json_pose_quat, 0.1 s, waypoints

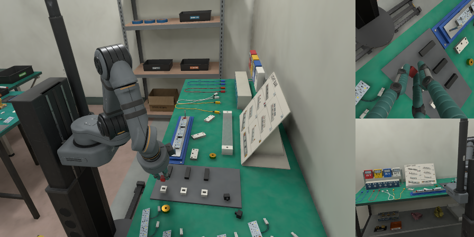R 384 -97 80, 0 45 -89, -6 89 45, 22. Base. Camera 599 -778 734, -17 85 -50, 98 16 -7
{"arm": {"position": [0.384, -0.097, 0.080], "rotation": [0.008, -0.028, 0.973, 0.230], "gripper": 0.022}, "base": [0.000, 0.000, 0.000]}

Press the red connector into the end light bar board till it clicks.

{"arm": {"position": [0.385, -0.041, 0.104], "rotation": [0.034, -0.185, 0.966, 0.180], "gripper": 0.019}}
